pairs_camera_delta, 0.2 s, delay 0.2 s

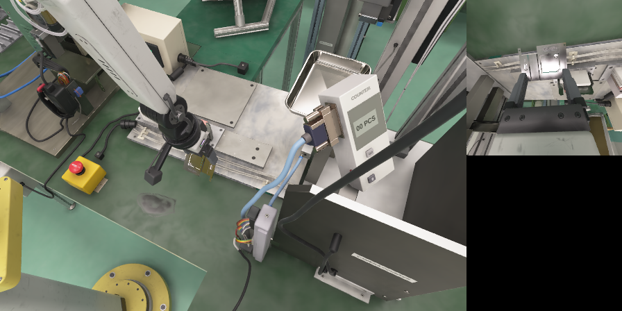R -72 -4 645, 20 39 90, -87 -35 34, 57. Camera 1405, -5 -50 -87

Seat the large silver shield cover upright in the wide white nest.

position x=-15 y=-45 z=-7 rotation rx=+25.5 ry=+8.1 rz=-9.5 grip=-3
